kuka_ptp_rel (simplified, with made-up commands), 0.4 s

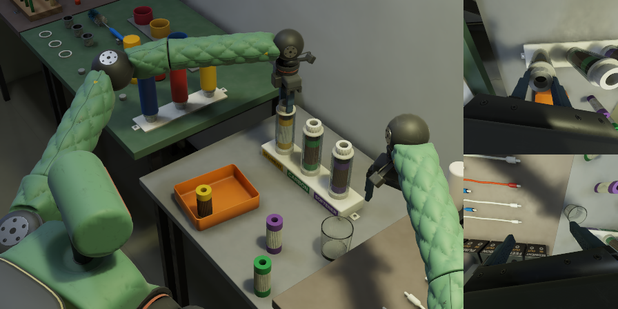R joints 154 69 -129 114 -63 102 -140, 591 -454 233, 0 0 -100, 0 100 0, 110. L joints 110 21 -100 72 -72 92 16, 919 34 124, 0 0 -100, -57 -82 0, 40. Torso joints 507. Camera -467 -785 1292, 61 45 -65, 58 -81 -2

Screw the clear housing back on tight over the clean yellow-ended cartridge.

L: PTP_REL {A1 -0.29, A2 0.06, A3 0.48, A4 -0.01, A5 -0.30, A6 0.25, A7 -4.59}
L: GRIP(29.9)
